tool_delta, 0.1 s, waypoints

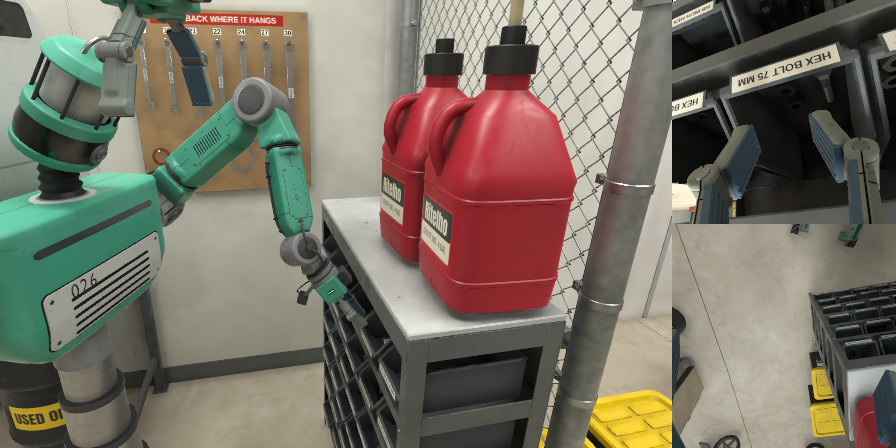R -156 28 392, 0 100 0, 17 0 98, 116. L 56 523 821, 62 79 -1, -2 3 100, 38. Base. Camera 633, 0 34 94, 100 0 0

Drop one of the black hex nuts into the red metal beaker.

R499502500500500500500 L493502529504483496499 B500500500
